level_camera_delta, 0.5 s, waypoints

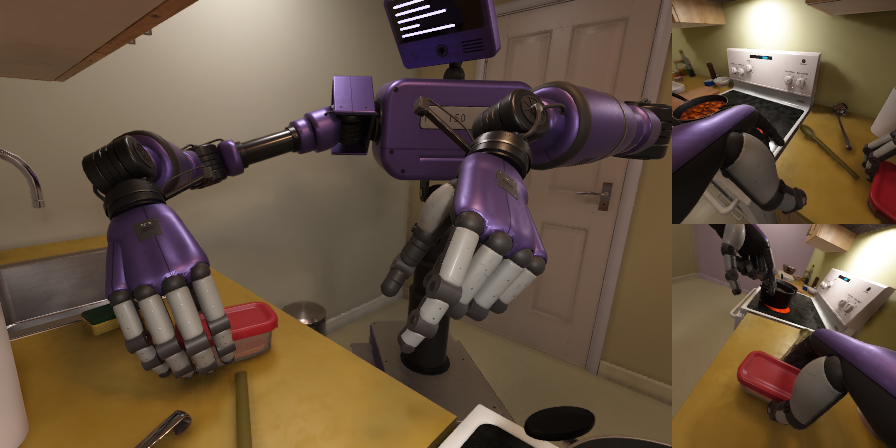R -198 330 526, 25 96 7, 48 -6 -87, 65, tips 26 36 217, 37 127 219, 7 127 219, -21 122 213, -48 125 191. L 91 216 436, -55 84 -1, -1 0 100, 76, tips 26 -12 218, 26 -152 220, 11 -76 130, -17 -70 116, -37 -68 104. Camera 1206, 0 24 97, 100 -1 0

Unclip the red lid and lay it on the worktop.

R514481494500500500485t503536491i499479496m500490497r500501500l500499500 L499499500500500499489t500489500i500510500m500500499r500500499l500500499
